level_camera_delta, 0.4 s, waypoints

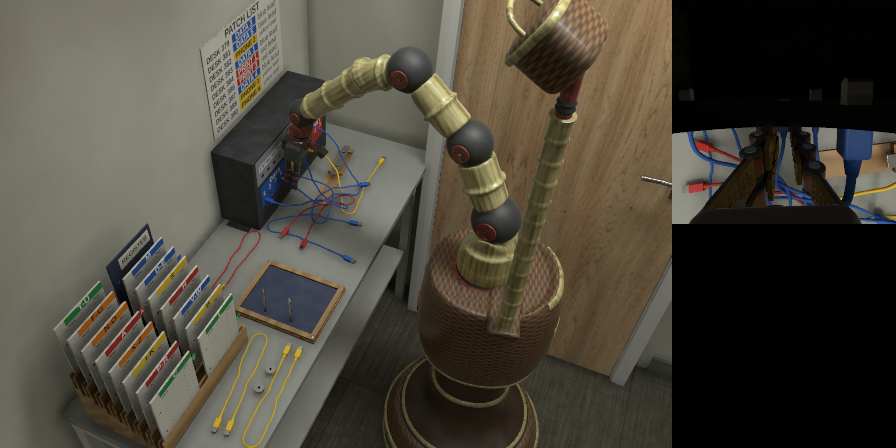R -138 1403 1602, -16 98 8, 38 -1 92, 13. Camera 2308, 0 71 71, 100 0 0

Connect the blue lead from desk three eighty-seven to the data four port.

R498491501500500500487
